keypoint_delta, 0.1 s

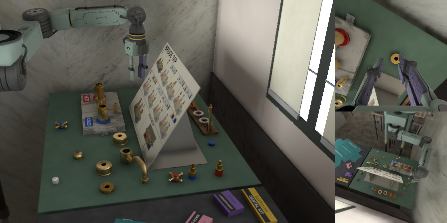R -108 595 1452, -1 100 -1, 77 1 64, 34. Base. Camera 1456, 1 46 89, 100 -2 0

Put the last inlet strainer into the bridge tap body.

R550518501505501498498499506 B500500500
